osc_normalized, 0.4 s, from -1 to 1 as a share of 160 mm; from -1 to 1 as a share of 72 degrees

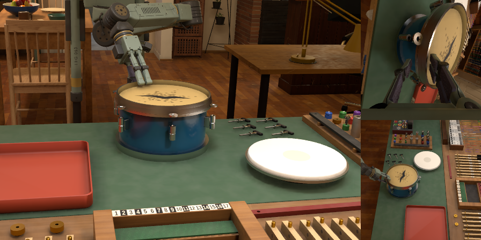R 809 51 147, 63 25 -73, 68 27 68, 42. Base. Camera 2280 -143 554, -92 20 -33, 20 98 4

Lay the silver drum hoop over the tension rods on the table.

[0.001, -0.002, -0.001, 0.000, 0.000, 0.000, 1.00, 0.000, 0.000, 0.000]
